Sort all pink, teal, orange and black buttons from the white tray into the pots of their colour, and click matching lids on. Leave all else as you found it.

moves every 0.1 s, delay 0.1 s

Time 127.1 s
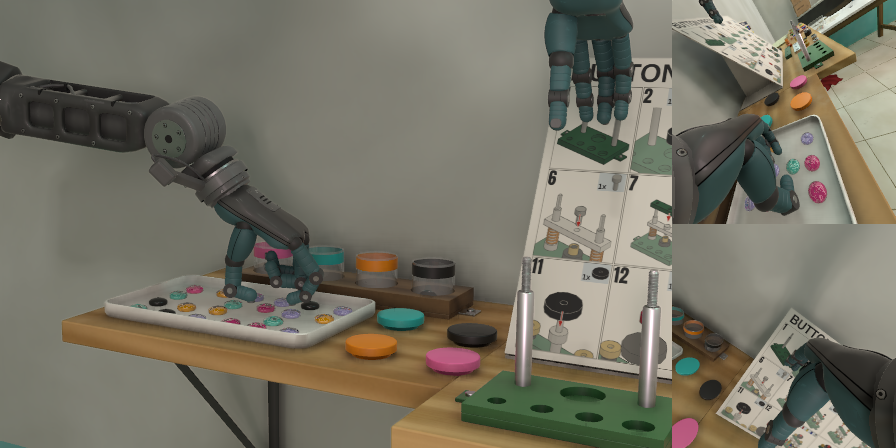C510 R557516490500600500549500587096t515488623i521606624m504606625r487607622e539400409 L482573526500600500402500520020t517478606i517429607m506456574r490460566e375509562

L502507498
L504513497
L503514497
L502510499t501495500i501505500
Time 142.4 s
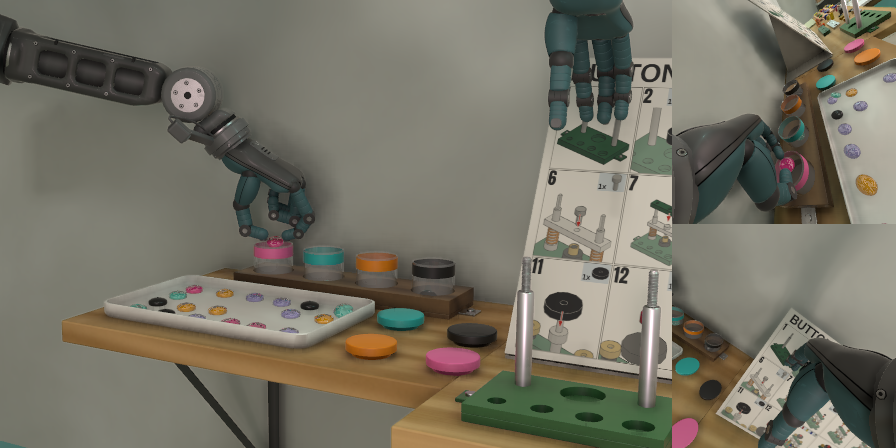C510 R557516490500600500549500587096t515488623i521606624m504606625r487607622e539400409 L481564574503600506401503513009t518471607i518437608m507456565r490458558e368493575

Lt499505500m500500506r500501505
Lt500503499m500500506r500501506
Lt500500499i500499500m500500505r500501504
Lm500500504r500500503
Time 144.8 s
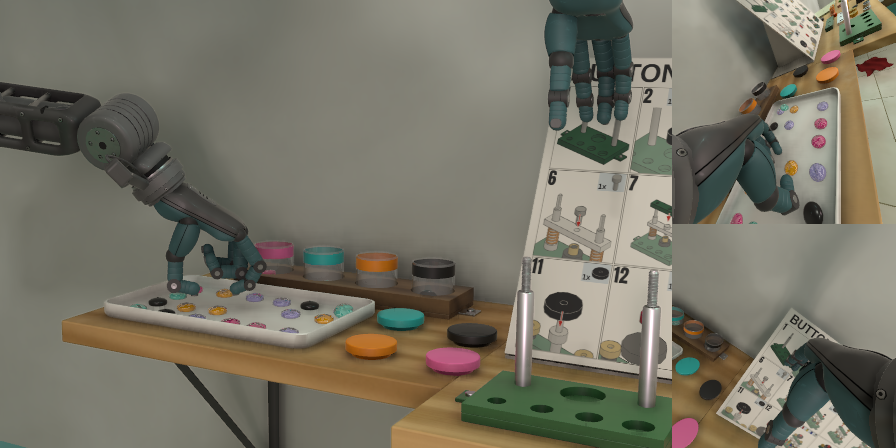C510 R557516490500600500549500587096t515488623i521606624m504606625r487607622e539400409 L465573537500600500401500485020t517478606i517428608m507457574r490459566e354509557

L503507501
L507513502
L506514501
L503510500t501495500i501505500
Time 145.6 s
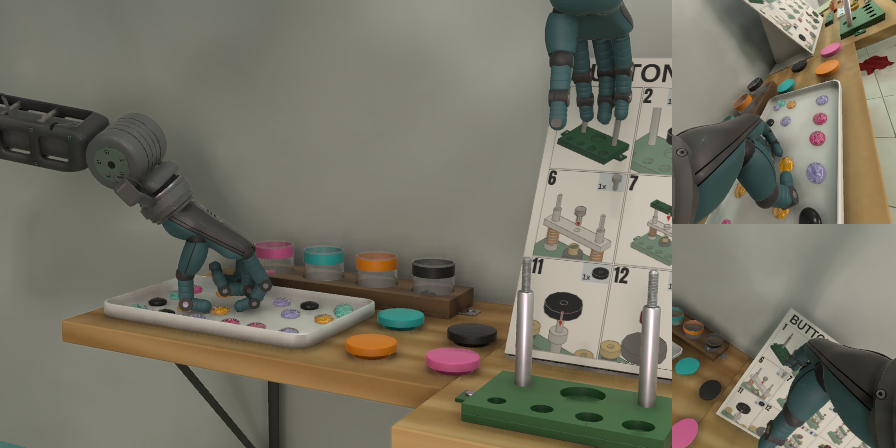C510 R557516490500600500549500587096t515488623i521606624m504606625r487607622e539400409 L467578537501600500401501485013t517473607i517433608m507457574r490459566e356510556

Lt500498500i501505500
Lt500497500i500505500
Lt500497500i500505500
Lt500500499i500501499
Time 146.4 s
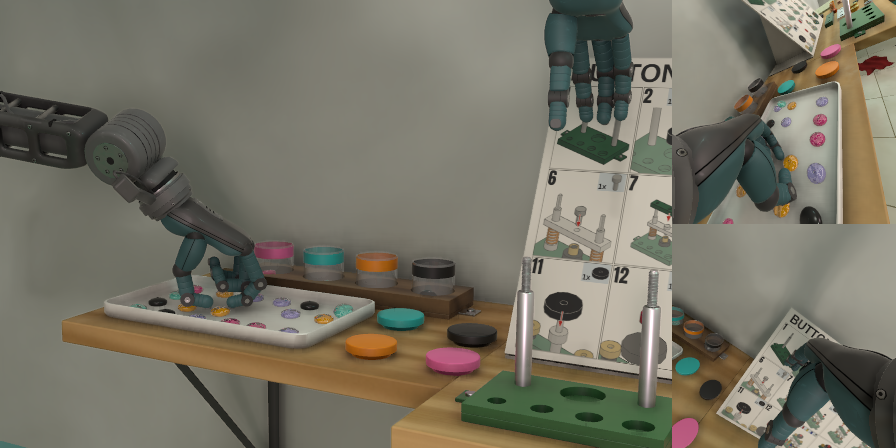C510 R557516490500600500549500587096t515488623i521606624m504606625r487607622e539400409 L467577537500600500401500485006t517469605i518440606m507457572r490459563e356510556

L500478500t500497502i500503502m499500503r500500503
L500481500t500496502
L501488500t500496501i500504501
Lt500496500i500505500
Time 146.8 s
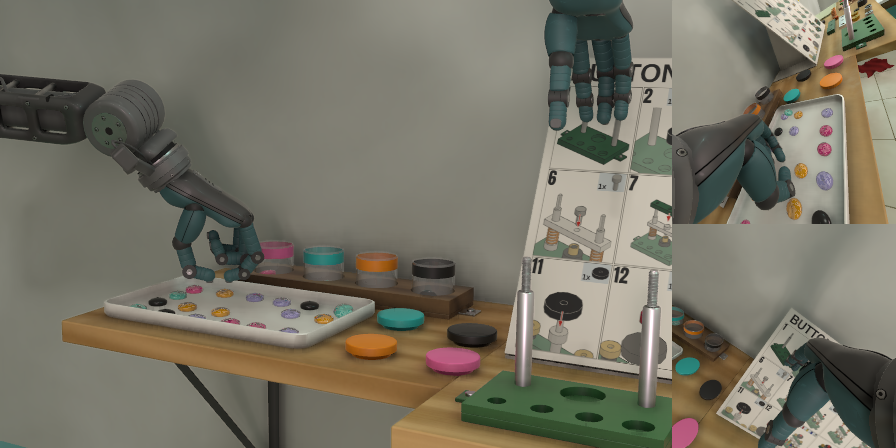C510 R557516490500600500549500587096t515488623i521606624m504606625r487607622e539400409 L467568537500600500401500485001t517466607i518443608m506457573r490459565e355508558

Li501505499
L500500500t500497500i501505500
hold
Lt500507500i498489500
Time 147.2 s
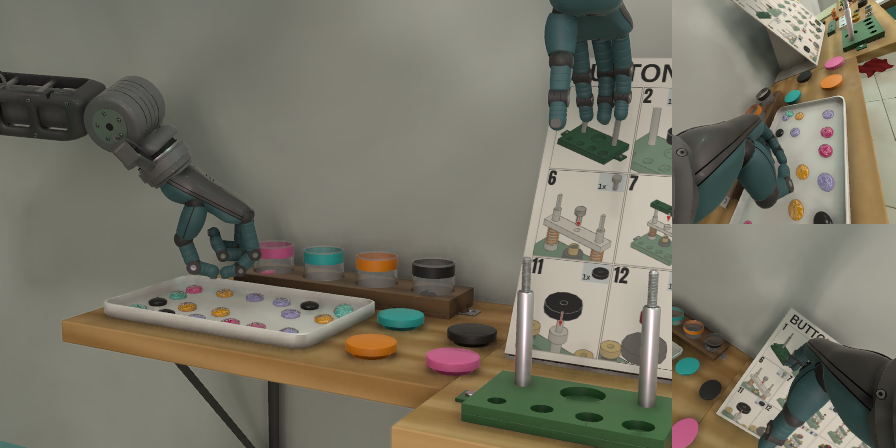C510 R557516490500600500549500587096t515488623i521606624m504606625r487607622e539400409 L467568537500600500401500485000t517462607i519448608m506457574r490459566e355508558

L499503498500502500500t499515500i497480499
L499505497500504500500
L498507496500507500500t500510501
L499508497500509500500t500504499
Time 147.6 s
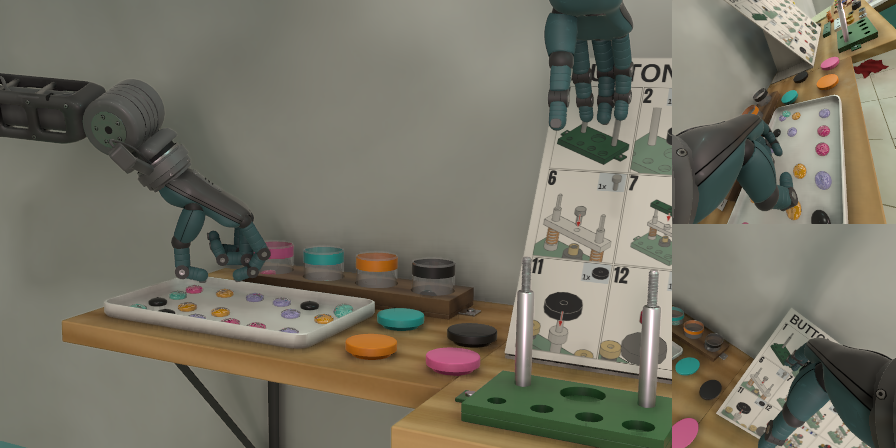C510 R557516490500600500549500587096t515488623i521606624m504606625r487607622e539400409 L467569536501600500401501489017t517476607i517430608m506457574r490459566e355508559

L499509497500508501500
L499508498500505501500t500500499
hold
hold
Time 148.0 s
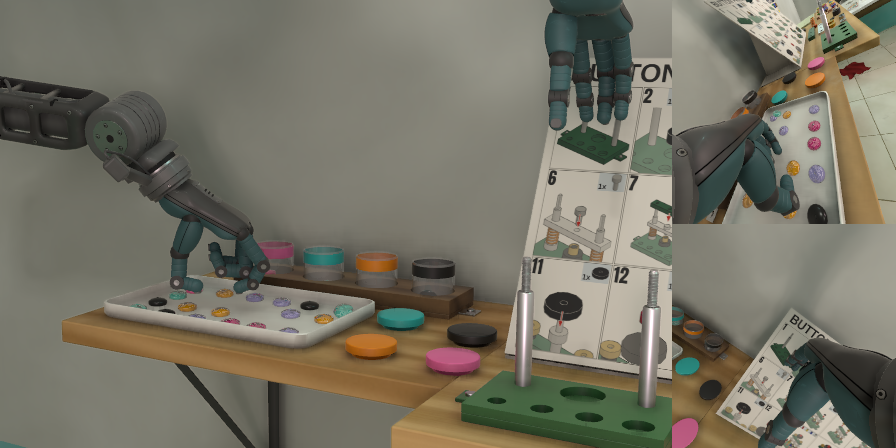C510 R557516490500600500549500587096t515488623i521606624m504606625r487607622e539400409 L466572535500600501400500498020t517478606i517428607m506457574r490459566e356507560

L500500500
hold
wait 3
L503508499499501499500
L504514498
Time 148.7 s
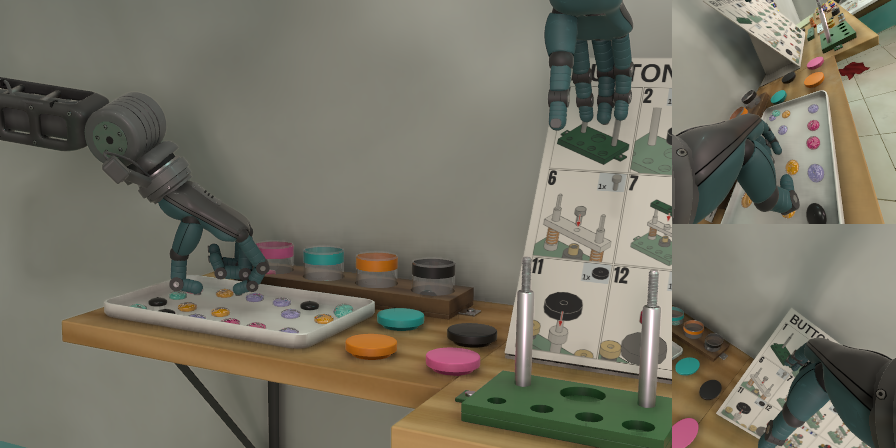C510 R557516490500600500549500587096t515488623i521606624m504606625r487607622e539400409 L466573535500600500400500498020t517478606i517428607m506457574r490459566e356507560

L503515498
L502511499t500495500i500505500
L500507501
L500503501
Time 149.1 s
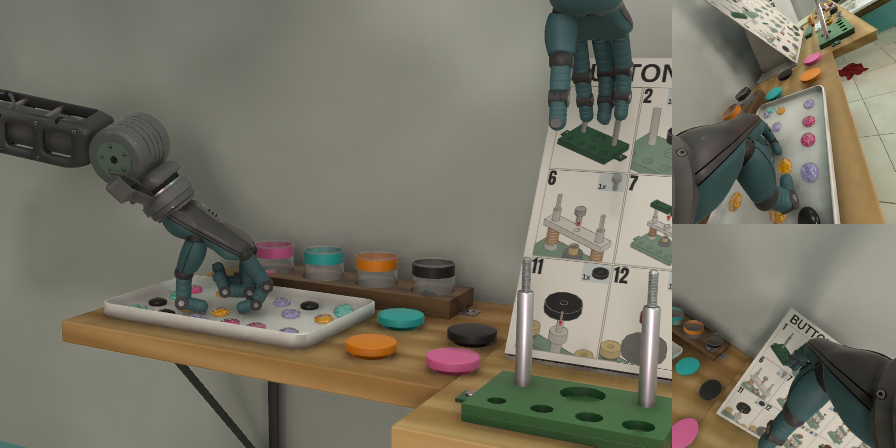C510 R557516490500600500549500587096t515488623i521606624m504606625r487607622e539400409 L467578535500600500400500499017t517476606i517431608m506457574r490459566e358509559

Li500505500
hold
Lt501498500i501505500
Lt501497500i501505500
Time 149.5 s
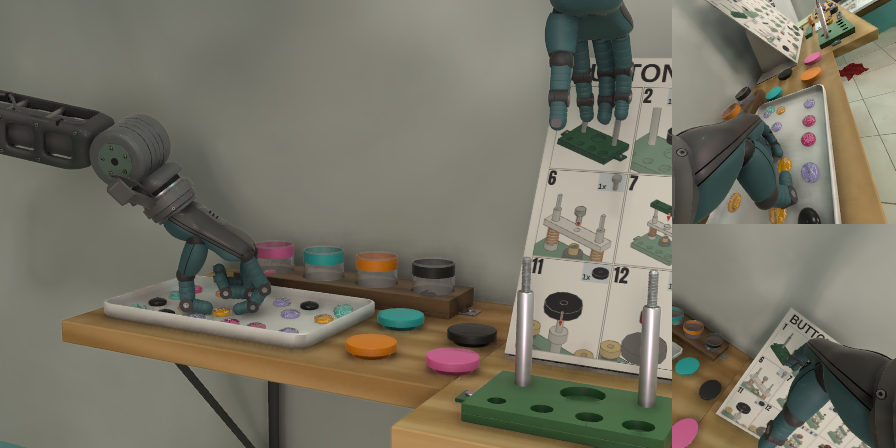C510 R557516490500600500549500587096t515488623i521606624m504606625r487607622e539400409 L468579535501600500400501499012t517472606i517435607m506457574r490459566e358509559

hold
Lt500501500i500501500
L499497499t500499499i500502499m500500499r500500499
L499493499t500498498i500503498m501500497r500500497
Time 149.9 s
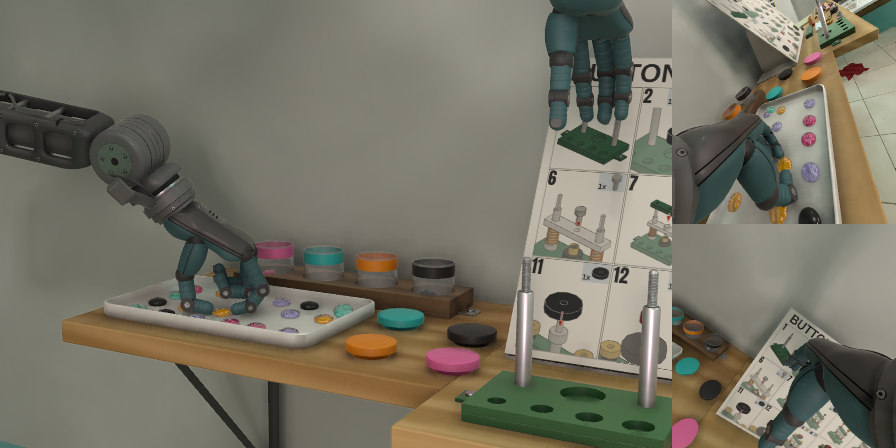C510 R557516490500600500549500587096t515488623i521606624m504606625r487607622e539400409 L467578535501600500400501499010t518472607i518437608m506457574r490459566e358509559

L500485500t500496499i500504499
L501479501m500500497r500500497
L500477501m500500497r500500497
L500480500t500496499i501504499m500500497
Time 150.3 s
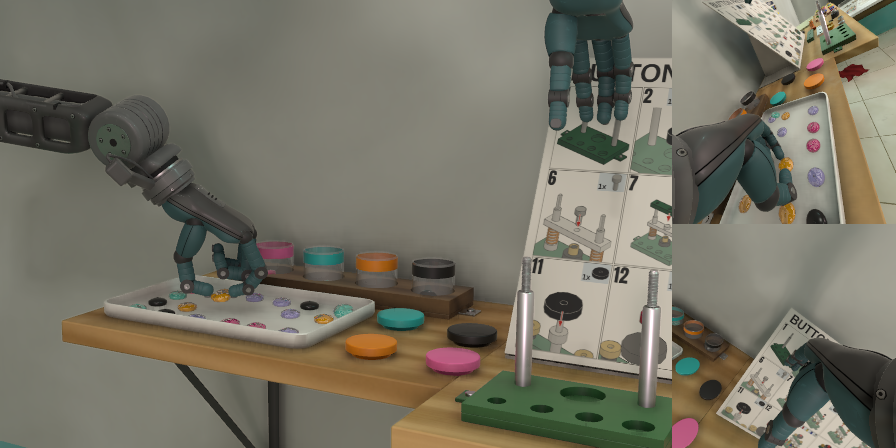C510 R557516490500600500549500587096t515488623i521606624m504606625r487607622e539400409 L467572535500600500400500499007t518470606i518438608m506457570r490459562e357508560

L500488499i501505498m500500497r500499497
Lm500500497r500499497
hold
hold
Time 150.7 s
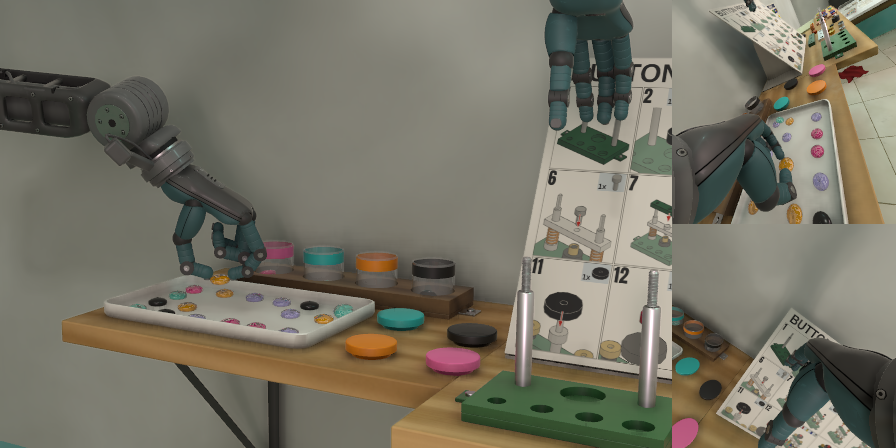C510 R557516490500600500549500587096t515488623i521606624m504606625r487607622e539400409 L467568535500600500400500499007t518470607i518438608m506457566r490458559e356506561

L506494503t500496498m500499498r500499499
L514489506
L528487512501500499500e525499509
L539490515502500499500e535500509
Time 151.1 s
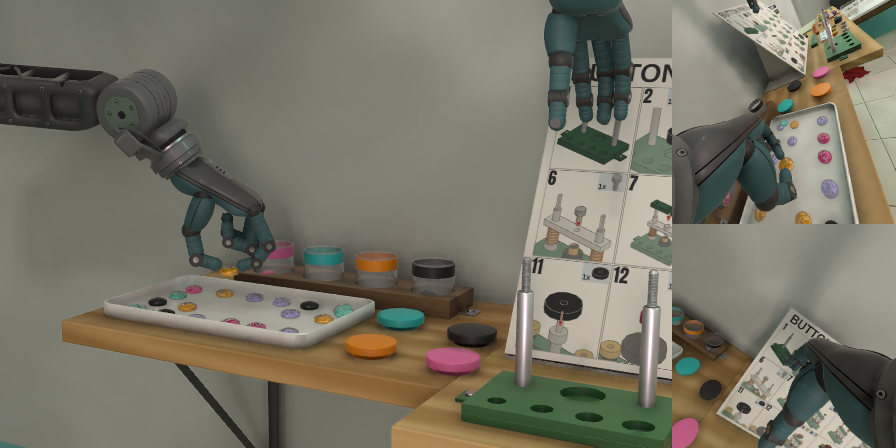C510 R557516490500600500549500587096t515488623i521606624m504606625r487607622e539400409 L471565536500600500400500499007t518470607i518438608m506456564r490457557e359506562

L547492518502500499500
L550494520502500499500
L550497521502500499500
L550498521502500498500
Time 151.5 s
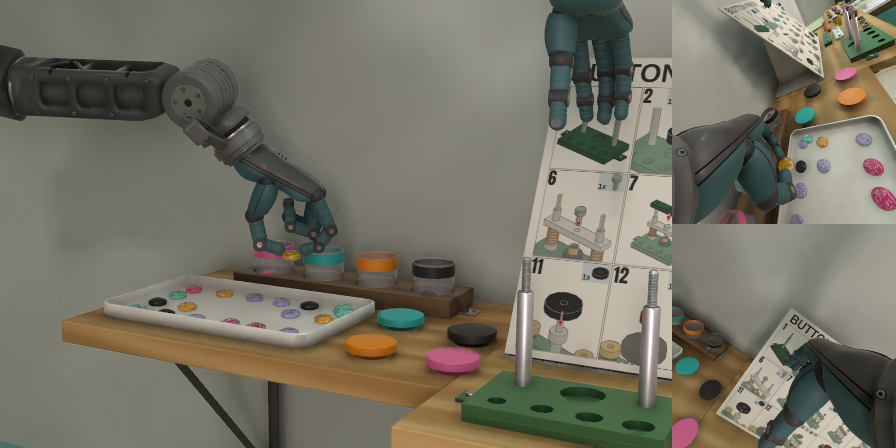C510 R557516490500600500549500587096t515488623i521606624m504606625r487607622e539400409 L490562544502600503400502499007t518470607i518438608m506456564r490457557e375506565

L548500521502500498500
L544502520
L534504517501500499500
L523505512501500499500t500497498i500504498
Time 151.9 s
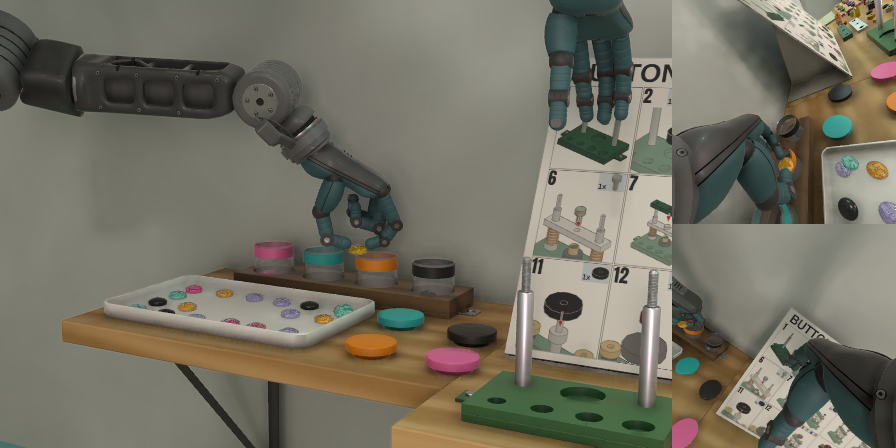C510 R557516490500600500549500587096t515488623i521606624m504606625r487607622e539400409 L509562553503600504400503499007t518470607i518438608m506456564r490457557e393505564

L510505507t500499499i500501499
Lt500501500i500499500
Lt500504500i500497500
Lt500506502i500495500
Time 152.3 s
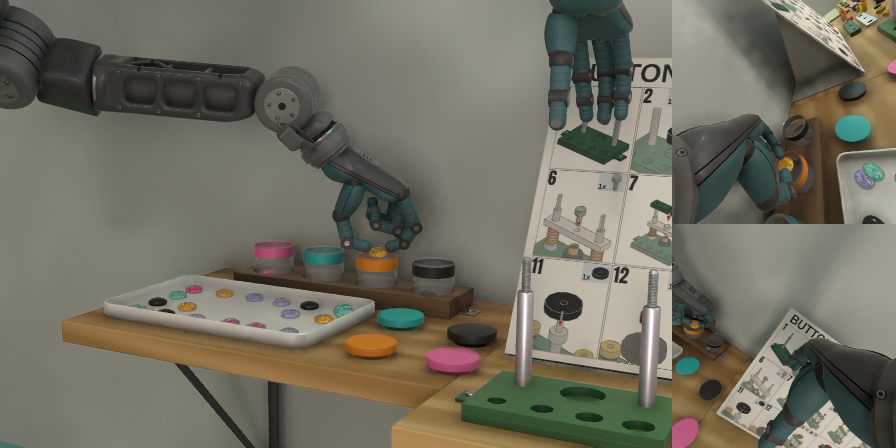C510 R557516490500600500549500587096t515488623i521606624m504606625r487607622e539400409 L514564555504600505400504499008t518470607i518438608m506456564r490457557e399504563

Lt499508501i499491500m500501504r500501504
Lt499505500m500500506r500501505
Lt499503499m500500506r500501505
Lt500500499m500500506r500501505
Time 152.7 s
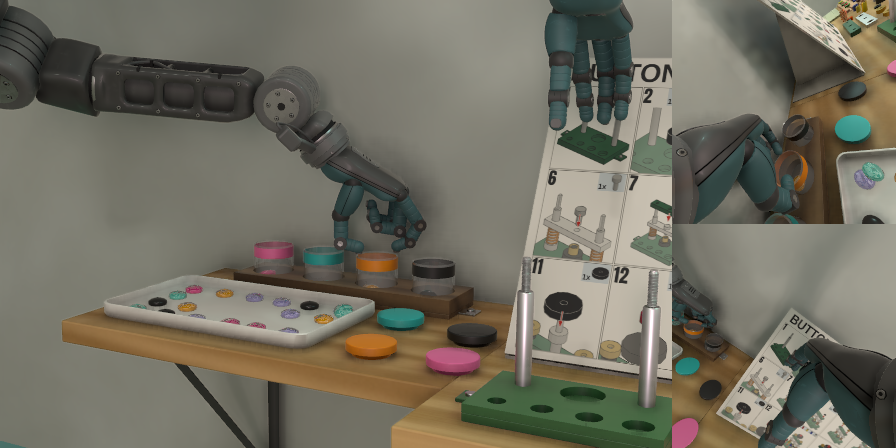C510 R557516490500600500549500587096t515488623i521606624m504606625r487607622e539400409 L514564555504600505400504499020t517478607i517429608m506456569r490458561e398504563

Lt500500499
hold
Lm500500501
L494499498
L485497495
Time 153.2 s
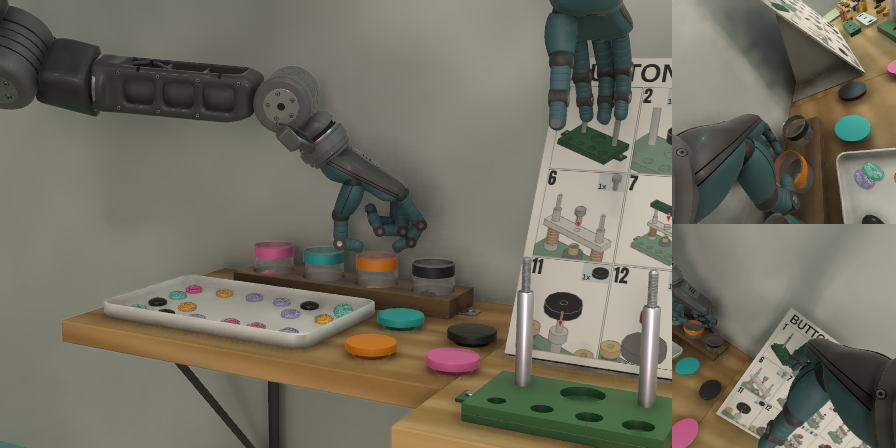C510 R557516490500600500549500587096t515488623i521606624m504606625r487607622e539400409 L514564555504600505400504499020t517478606i517428608m506457573r490459565e398504563

L471497491500501501500e473500508
L459498489499503501500
L451500488498504501500
L448502487498504501500
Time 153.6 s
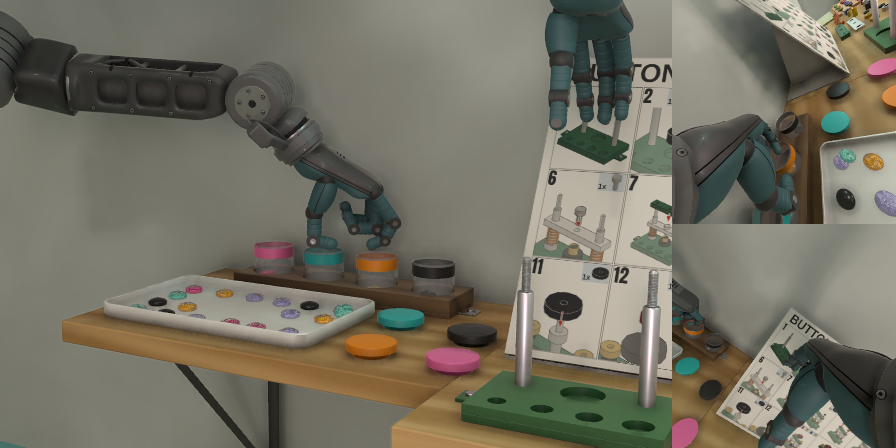C510 R557516490500600500549500587096t515488623i521606624m504606625r487607622e539400409 L503563552504600505400504501021t517478606i517428608m506457574r490459565e388504566

L447502486498504501500
L447503487498504502500
L447505487498504502500
L448507487498504501500
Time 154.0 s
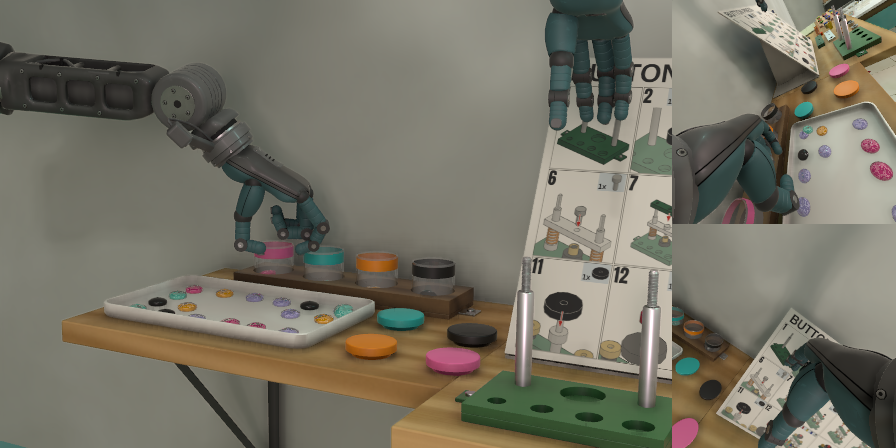C510 R557516490500600500549500587096t515488623i521606624m504606625r487607622e539400409 L484563547503600503400503506021t517478606i517428608m506457574r490459565e368503567

L450511488498503501500
L454514489499503501500e463487496
L467517492499503501500
L482519496
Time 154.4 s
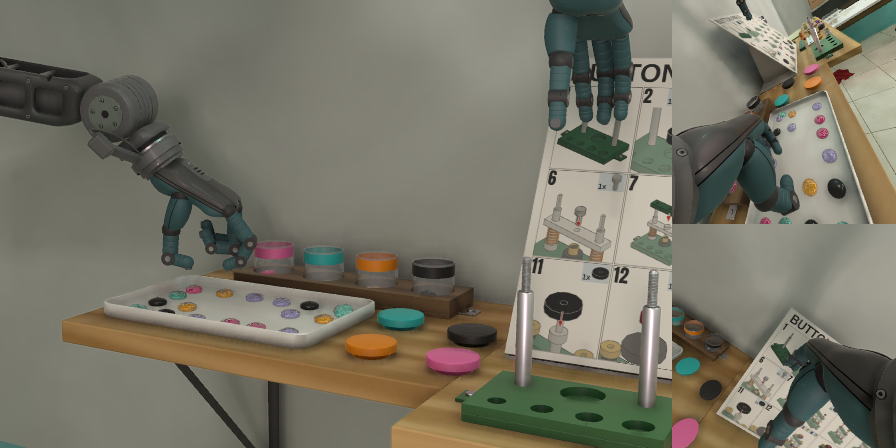C510 R557516490500600500549500587096t515488623i521606624m504606625r487607622e539400409 L460567541501600500401501511021t517478606i517428608m506457574r490459565e350499565

L495514499
L500506500
hold
L500500500
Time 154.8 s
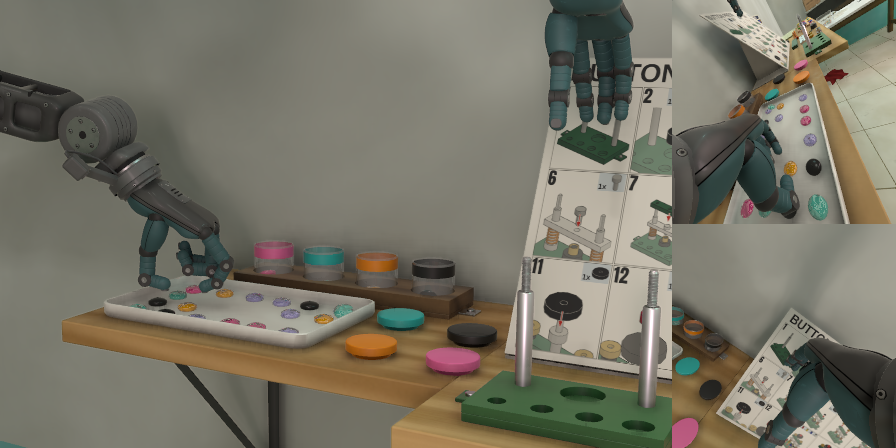C510 R557516490500600500549500587096t515488623i521606624m504606625r487607622e539400409 L456573540501600500401501513021t517478606i517428608m506457574r490459565e347498564

hold
hold
L502507500500497500500
L504513500500495500500
L503514499500496500500
